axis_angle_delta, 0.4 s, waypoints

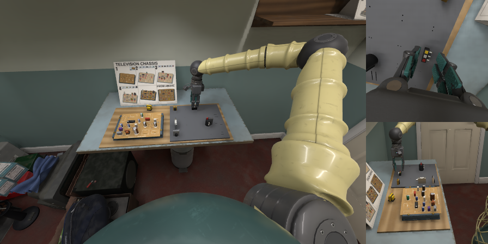R 747 -411 75, 0 1 -100, 94 -35 -1, 40. Camera 124 -36 628, 63 -29 -72, -42 -91 0

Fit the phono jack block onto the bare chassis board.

position: -0.1 0.0 -1.0; rotation: -0.96 -0.25 -0.12 0.3
